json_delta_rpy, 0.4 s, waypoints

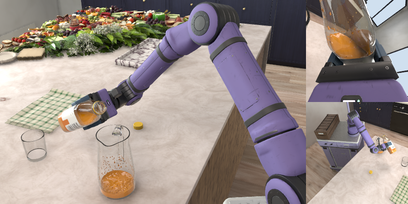R 766 -481 218, 78 62 -8, 39 -39 83, 73. Camera 569 497 792, -2 -88 -48, -100 4 -2

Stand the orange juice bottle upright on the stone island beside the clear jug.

{"arm": {"position": {"x": 9.1, "y": -10.6, "z": -12.0}, "rotation": {"roll": 12.3, "pitch": 11.4, "yaw": 0.8}, "grip": 0.75}}
